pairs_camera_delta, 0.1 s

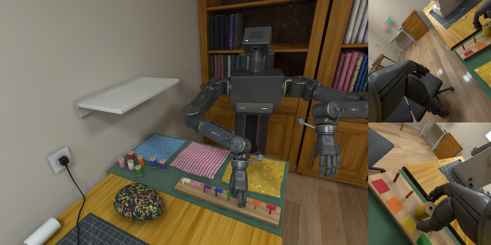R 220 289 763, 8 89 45, -24 46 -86, 54, tips 13 6 105, 19 72 105, 5 72 105, -9 34 54, -18 33 48. L 499 157 737, 9 89 45, 28 -46 84, 81, tips 13 10 103, 18 -89 104, 3 -90 105, -11 -90 102, -24 -88 86. Base. Camera 673, -9 -89 -45

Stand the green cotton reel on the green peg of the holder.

R: position x=+0 y=+0 z=+0 grip=+1 thumb thumb_x=+0 thumb_y=+0 thumb_z=+0 index index_x=+0 index_y=+0 index_z=+0 middle middle_x=+0 middle_y=+0 middle_z=+0 ring ring_x=+0 ring_y=+0 ring_z=+1 little little_x=+1 little_y=+0 little_z=+2 | L: position x=+0 y=+0 z=+0 rotation rx=-0.1 ry=+0.0 rz=-0.1 | base forward=+0 left=+0 turn_left=+0.0
